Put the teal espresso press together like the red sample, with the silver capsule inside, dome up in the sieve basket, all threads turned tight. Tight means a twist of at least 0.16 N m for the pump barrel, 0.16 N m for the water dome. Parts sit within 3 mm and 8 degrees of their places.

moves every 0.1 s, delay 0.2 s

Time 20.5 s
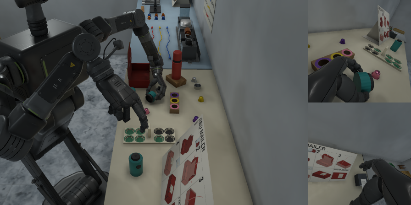C537 R477630399500600500583500444096t515488623i524605624m506606625r490540566l478539559e403627374 L494735567449559437422500563050t515487624i524423625m507421625r490457556l478458551e468640607

Lt502469493m500516495
Lt502470494i498514498m500515496
L499500500
L499502500t502471494
L500503499
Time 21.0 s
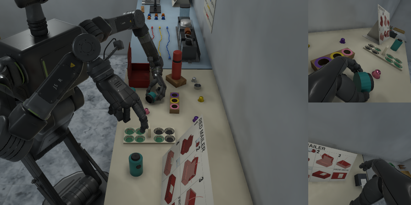C537 R477631399500600500583500444096t515488623i524605624m506606625r490540566l478539559e403627374 L494735567450560437422500563050t515487625i523423626m506421625r490457556l478458551e468640607

L500502499t502469493
L499498499t502466492i498516497m500516495
L499498499t501465491i498517496m500517495
hold
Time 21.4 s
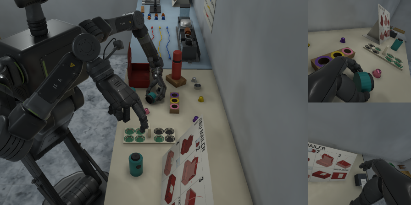C537 R477631399500600500583500444096t515488623i524605624m506606625r490540566l478539559e403627374 L494736567450559437422500563050t516487624i523422626m506422625r490457556l478458551e468641607

hold
hold
hold
L500498499499499501500t501473495i499513498m500513497
L500498500t500491499i500504499m500505499
